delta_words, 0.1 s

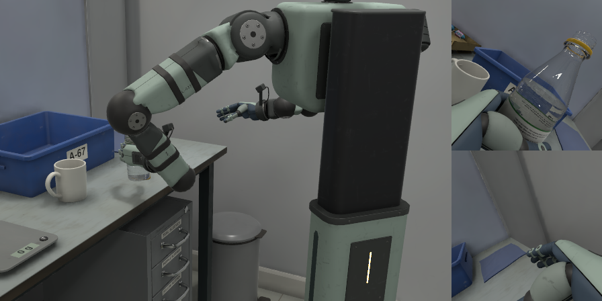R 2 428 1648, -92 35 -21, -22 0 98, 81, tips 13 -11 103, 17 90 104, 3 90 106, -11 90 102. L -228 454 1412, -3 9 100, 100 -5 4, 41, tips 13 -12 105, 17 -69 105, 3 -63 105, -11 -67 102. Camera 576, 1 31 95, 100 -2 0

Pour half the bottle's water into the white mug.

R right 0t500500500i500499500m500500500r500499500 L left 10 up 3 near 21 tipaway 2 ccw 5 tipright 7 close 15t501476497i500512500m501513495r501509499
